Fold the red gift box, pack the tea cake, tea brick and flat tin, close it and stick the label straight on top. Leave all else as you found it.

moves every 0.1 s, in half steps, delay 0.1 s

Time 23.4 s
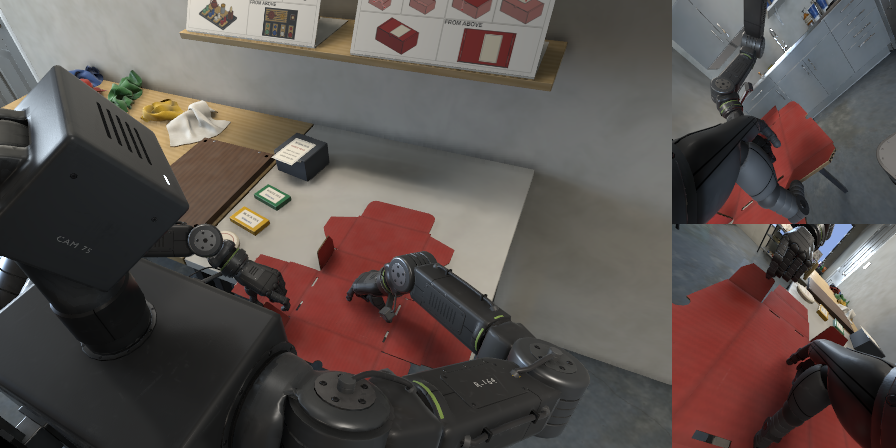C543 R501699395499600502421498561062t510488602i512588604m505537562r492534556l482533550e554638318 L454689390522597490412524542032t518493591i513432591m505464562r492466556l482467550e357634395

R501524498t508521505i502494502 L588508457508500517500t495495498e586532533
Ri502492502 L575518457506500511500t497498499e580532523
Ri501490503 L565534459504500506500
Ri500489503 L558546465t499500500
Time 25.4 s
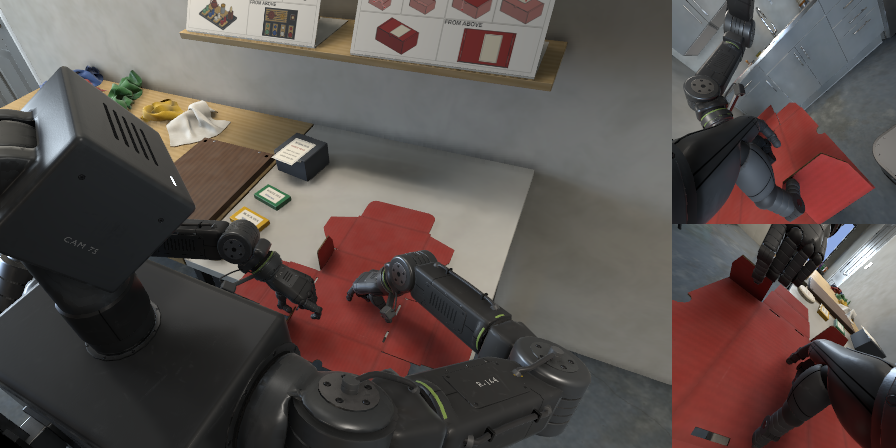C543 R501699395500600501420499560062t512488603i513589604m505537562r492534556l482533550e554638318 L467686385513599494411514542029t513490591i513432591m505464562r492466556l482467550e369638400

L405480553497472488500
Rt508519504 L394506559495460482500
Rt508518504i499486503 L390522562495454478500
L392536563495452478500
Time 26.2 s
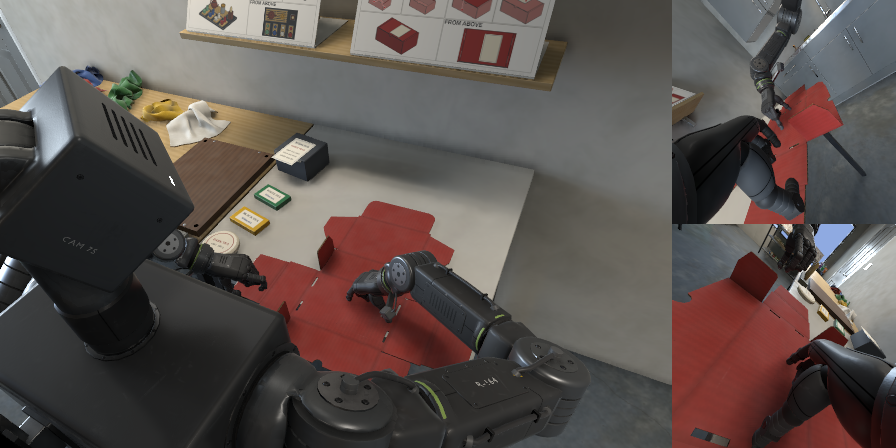C543 R501699395499600502420499560062t512488603i513588604m505537562r492534556l482533550e554638318 L438689401533594498406533505028t513489591i513432591m505464562r492466556l482467550e341622385

Rt508516504 L459590551501466494500
Rt509515504 L490574555501472498500
L511548562500478500500
L519504550500484500500
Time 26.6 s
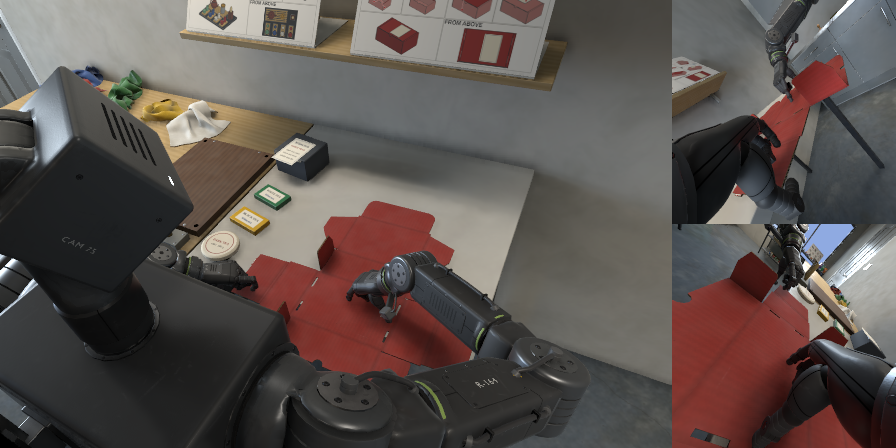C543 R501699395499600502420498560062t512487602i513588604m505537562r492534556l482533550e554638318 L432701410537593504408537488028t513489591i513432591m505464562r492466556l482467550e339628380

L516462532
L517422510e496434529
L520398496
L527398488
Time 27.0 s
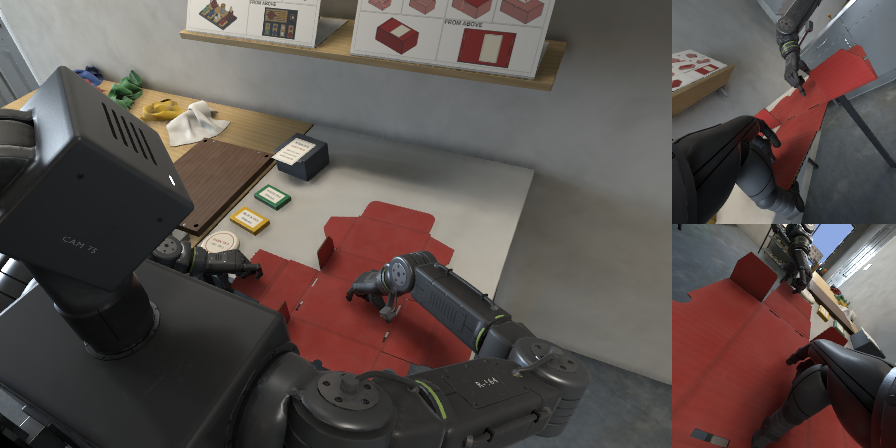C543 R501699395499600502420498560062t512487602i513588604m505537562r492534556l482533550e554638318 L435693415537593507409537483028t513489591i513432591m505464562r492466556l482467550e340623384

Rt509515504 L529410485500500500500
L533422482
L538428480
L553424471
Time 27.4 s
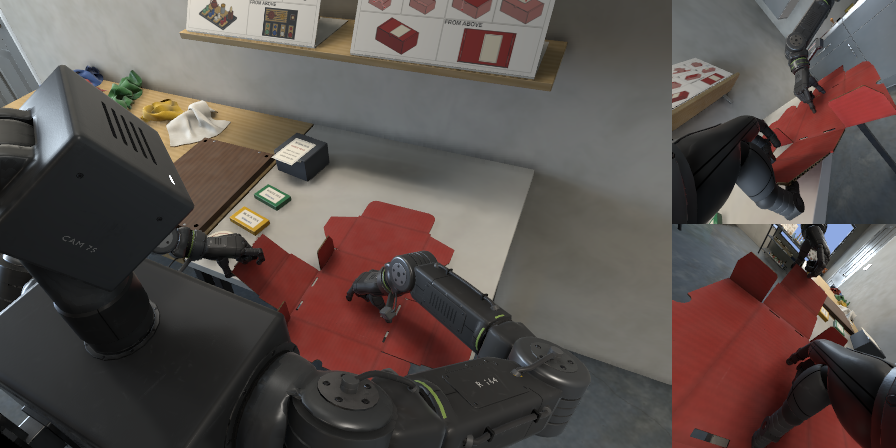C543 R501699395499600502420498560062t512487602i513588604m505537562r492534556l482533550e554638318 L439681413537593507409537484028t513489591i513432591m505464562r492466556l482467550e340613387

L570420464
L586420456e528518526
L597428452t501500499e544530538
L602442450
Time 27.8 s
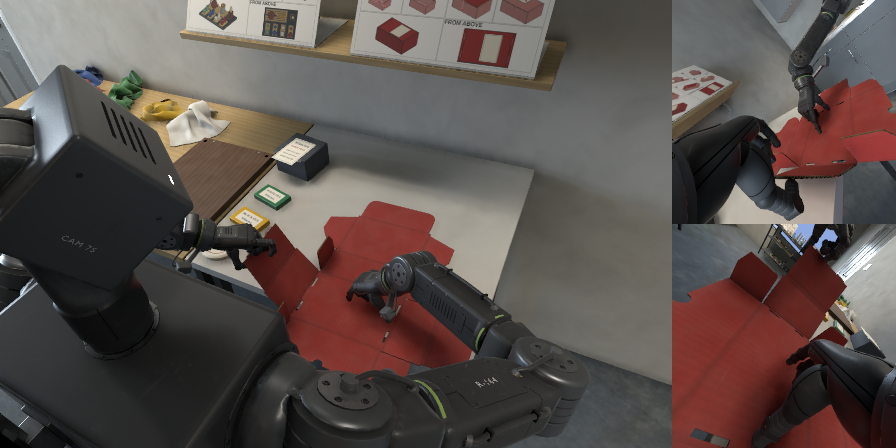C543 R501699395499600502420498560062t512487602i513588604m505537562r492534556l482533550e554638318 L451669406536593506408536484028t512489591i513432591m505464562r492466556l482467550e344615391

L600458451
L572474463
L543486478
hold
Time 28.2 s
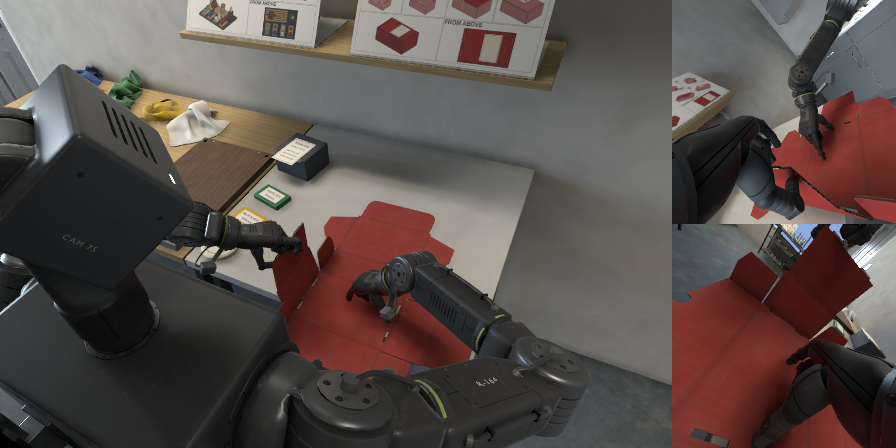C543 R501699395499600502420498560062t512487602i513588604m505537562r492534556l482533550e554638318 L463664400536593507409537483028t513489590i513432591m505464562r492466556l482467550e352621397

Rt509514504
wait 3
Rt509515504
L502502501t501501500
L504504502
Rt509516504
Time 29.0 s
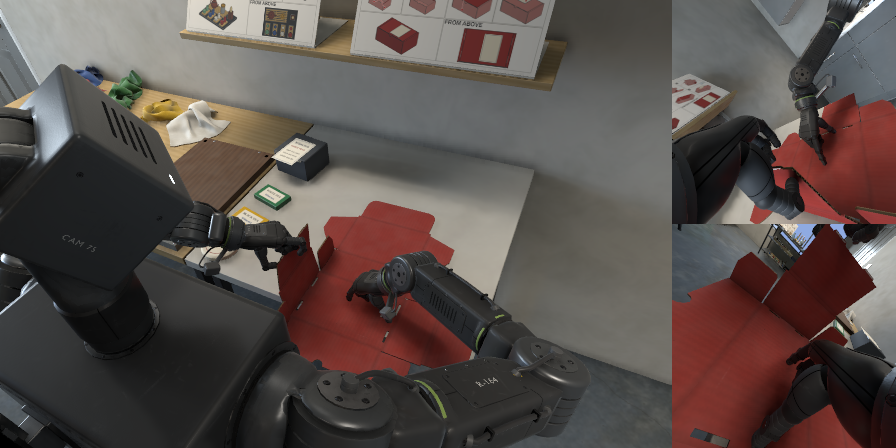C543 R501699395499600502420498560062t512487602i513588604m505537562r492534556l482533550e554638318 L464663400537593507409537483028t513489590i513432591m505464562r492466556l482467550e353622397

hold
hold
Lt499500500
Rt509515504 L500500500
L478504501
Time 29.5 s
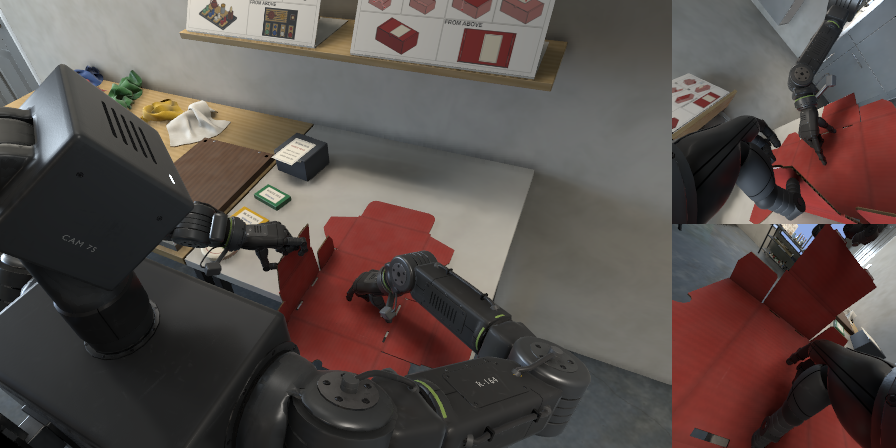C543 R501699395499600502420498560062t512487602i513588604m505537562r492534556l482533550e554638318 L464664400537593507409537483029t514489591i513432591m505464562r492466556l482467550e353622397

L445510501
L419514489
L410516470t500501500i499499500
R500502496 L446514451500504504500t502507505i499493506
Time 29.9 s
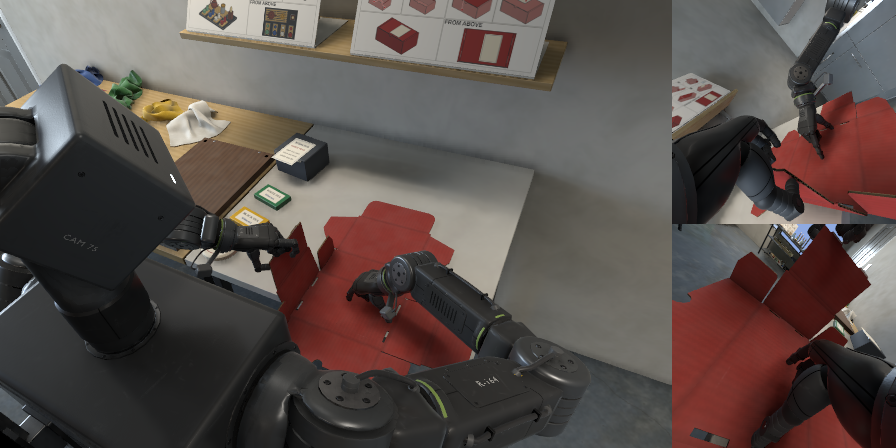C543 R501699395499600502420498560063t513487602i513588604m505537562r492534556l482533550e554638318 L456665399537593507409537483029t513489591i513432591m505464562r492466556l482467550e345618391

R501470494t507513504i500487504 L496510441499512511500t501511510i500488513
R517460501499500502500t502511503i500487499 L547508445500518515500t500513513i500487513
R541462512501496503500t498508498i501488488 L578506455500520520500t499514508i501489507
R562476518503492503500t495506492i500494486 L590510476502522521500t500510503i501492500
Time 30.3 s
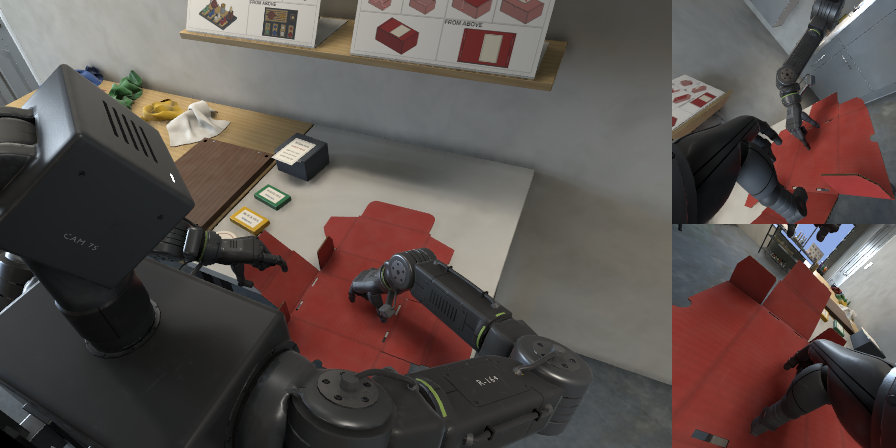C543 R502695395499600501420499560044t517498606i513574606m505537562r492534556l482533550e555636318 L455667392533594505406533488049t513502603i512417605m505464562r492466556l482467550e348621393

R571488522503490503500t497508487i500495488 L596516498502522521500t500505500e620530575
R577496524504490506500t499509487i500499495 L595520518502522521500t500503499i500498499
R579500525504490506500t500505497i500499499 L597524529502522521500
R580502523504490506500t499499500i500500499 L593528532502520521500
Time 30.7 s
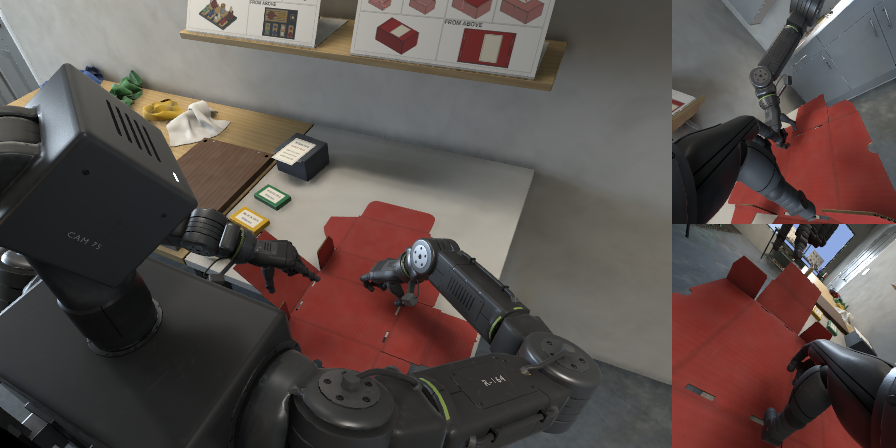C543 R513693399497600502417496556031t513508593i513568592m505537562r492534556l482533550e555635318 L469670392522597502403522499058t513510603i513414605m505464562r492466556l482467550e366625405

R579504521505490504500t500502498 L591534531502520521500
R578508516505490504500t500503497i501497499r500500499l500500499 L579548525502520519500
R578512512505490504500t500506497i501494499m500500497r500500498l500500498 L563566520502522519500
R580516508505490504500t500501498i500500501m501500500r500501500l500499500 L546582515502522519500
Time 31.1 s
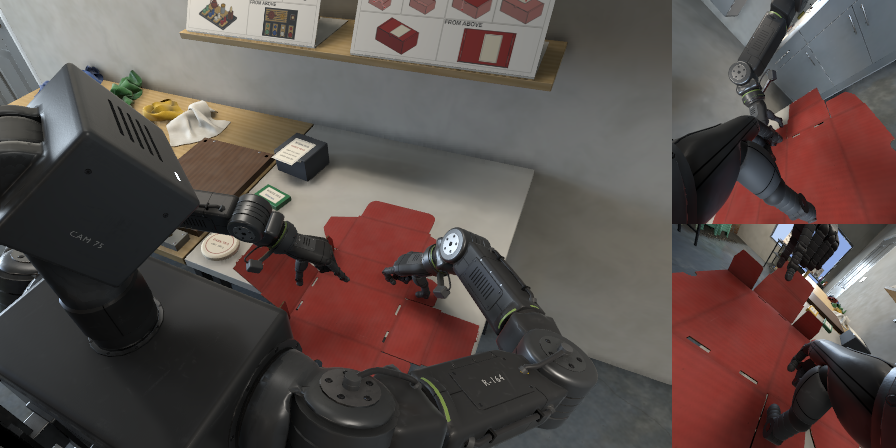C543 R525694403493600504414492551028t513511592i513567591m505537562r492534555l482533550e554636320 L483676397511599500401511510059t513511603i513415605m505464562r492466556l482467550e383625410

R578516507503490503500t500500499m500500501r500500501l500500501 L533590511502520519500
R562514504503492503500l500500501 L522576506501516516500
R539508502
hold
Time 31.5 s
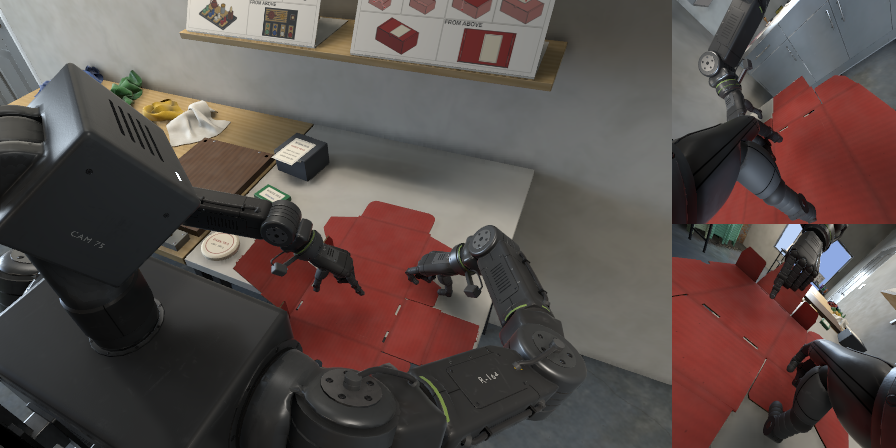C543 R535697404491599505412490547027t513512591i513567592m505537562r492534556l482533550e552637322 L488687398502600500402502520059t513511603i513415605m505464562r492466556l482467550e392628411

hold
hold
hold
hold
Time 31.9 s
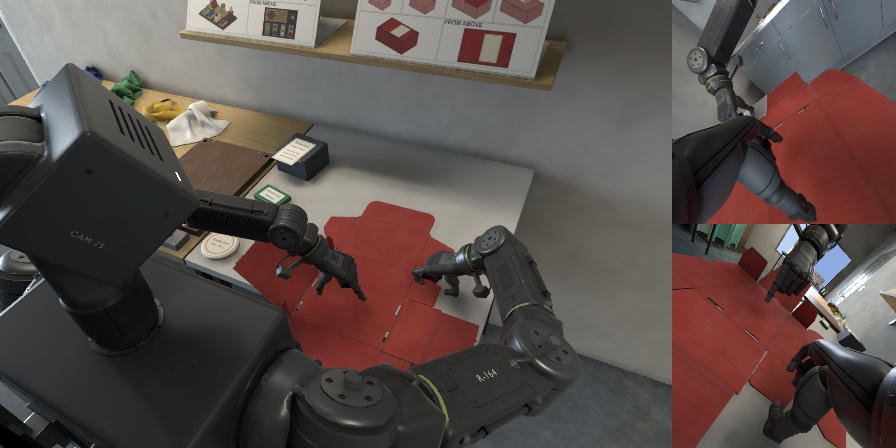C543 R538697404490599505412489546028t513511591i513567592m505537563r492534556l482533550e552637323 L488690399500600500402500522059t513511603i513414605m505464562r492466556l482467550e394629411

hold
hold
L497498497
hold
hold
R498498499
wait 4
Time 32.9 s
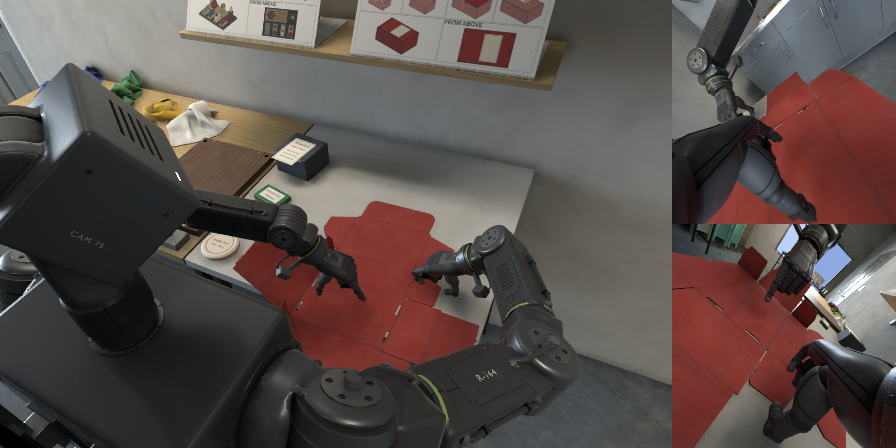C543 R538697405490599505412489546028t513511591i513567592m505537563r492534556l482533550e552637324 L488690398500600500402500522060t513511603i513413605m505464562r492466556l482467550e393629411

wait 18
L497518497501498498500
R498502499 L498538495499494497500
R494516504501496498500 L498550495
R491530509499494497500 L497550497
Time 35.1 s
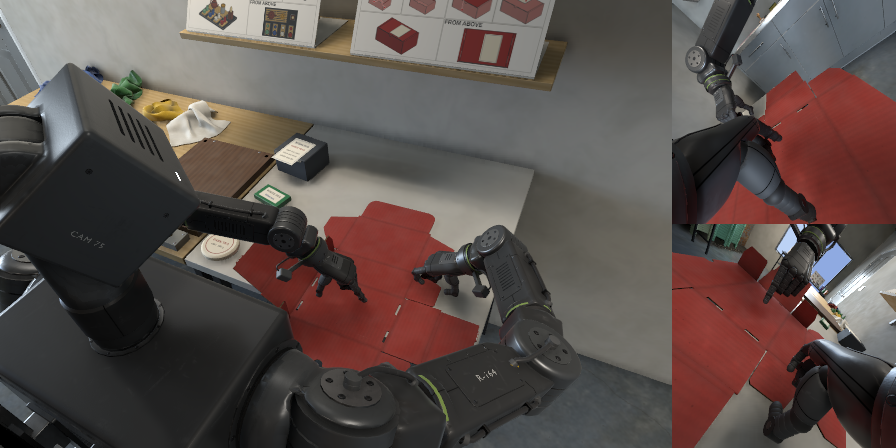C543 R538697405490599505412489546028t513511591i513567592m505537563r492534556l482533550e551637324 L488693398501600500402501520060t513511603i513413604m505464562r492466556l482467550e393631410

R483528514e477504536 L498546499
R476518513 L498540499
R480506510500498500500 L498530499
R486500507 Lt499498501i500498499
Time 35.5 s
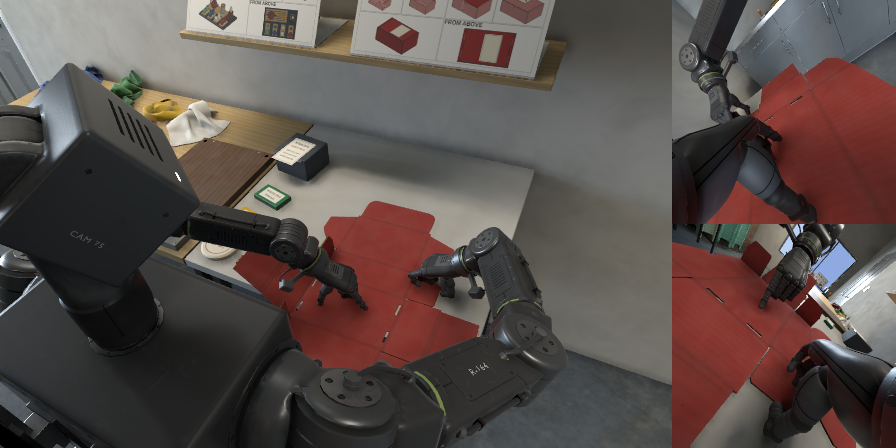C543 R535701406491600504411490544028t513511591i513567592m505537563r492534556l482533550e549638328 L488698398501600500402501519061t513512602i513413604m505464562r492466556l482467550e395634409

R493498506
R496496505 Li501497499
R494488504 Lt500495502
R494478504 Li501496499
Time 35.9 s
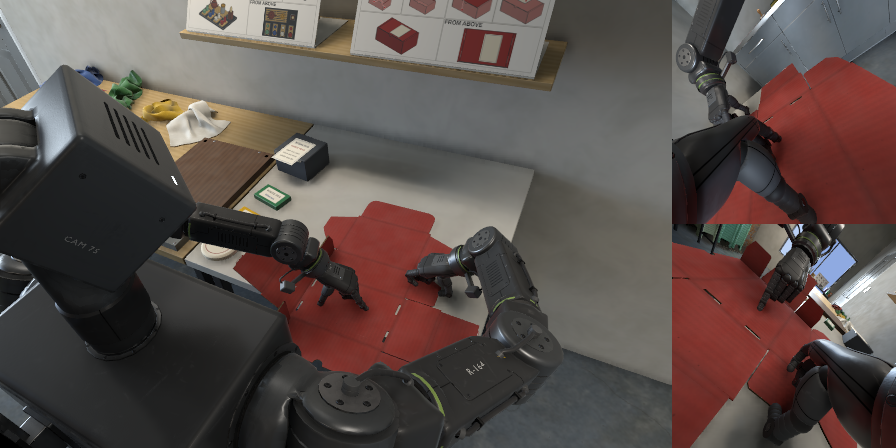C543 R535701407491599505411490543030t513509591i513567592m505537563r492534556l482533550e548638328 L489699398502600500402502519063t512514602i512413604m505464562r492466556l482467550e395634408

R491466505 Lt500494502i501496499
R486456507t500503498 Li501496499
R477450511 Lt501494502i502496499
R468446516t500504498 Lt500493502
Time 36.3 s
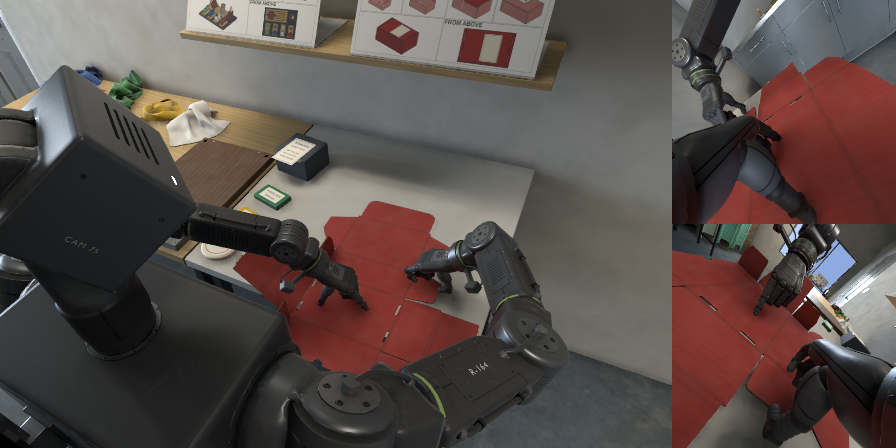C543 R534696407491599505411490544030t513509591i513567592m505537563r492534556l482533550e550636327 L488699398501600500402501519063t513513602i512412604m505464562r492466556l482467550e394634409

R458450520t499504498
R449456525t499505498 Lt500492502
R441468528 Li502496499
R437480532 Lt500491503
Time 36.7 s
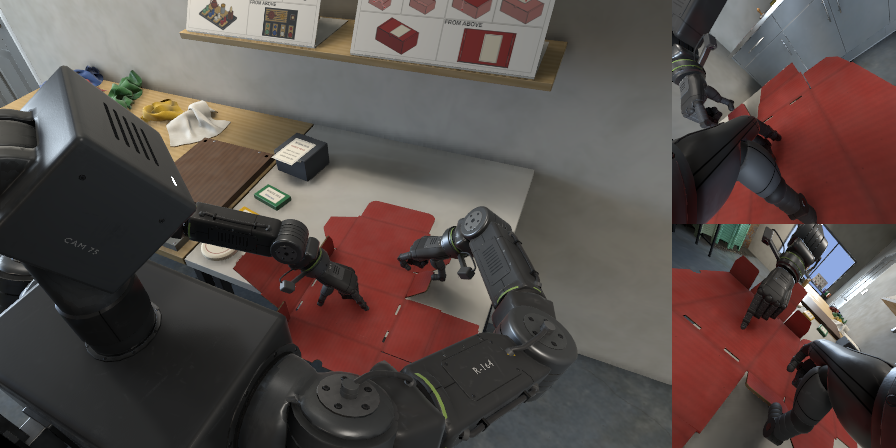C543 R529687410492600505411490544028t513511590i513567592m505537563r492534556l482533550e551633329 L488699398501600500402501519063t512513602i512411604m505464562r492466556l482467550e395634409

R434494533
R436508534e477502531 Lt500491503
R437524532t500498500 Lt500491502i502497499e501504498
R439542531
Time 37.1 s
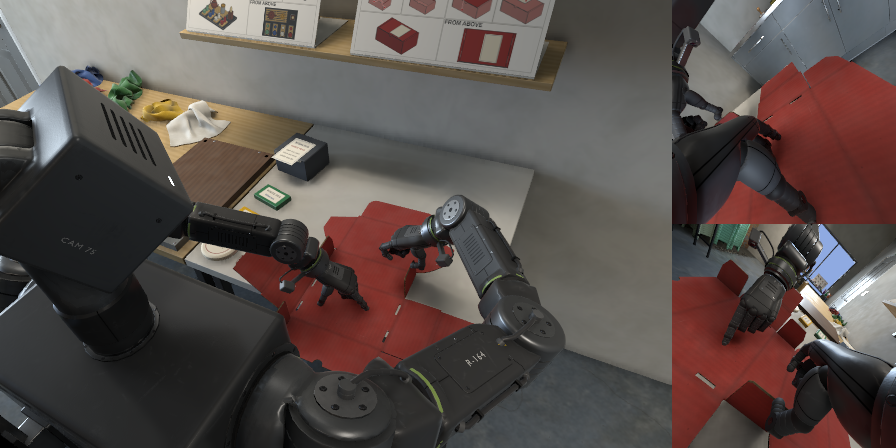C543 R519685414491600504410490543023t513516589i513567592m505537563r492534556l482533550e547633333 L488699398501600500402501519062t513511603i513410603m505464562r492466556l482467550e395634409

R445554530 Lt500491502
R451562526500500500500t500495501
R457558522t500495501 Lt500490503
R466556515 Li501498500
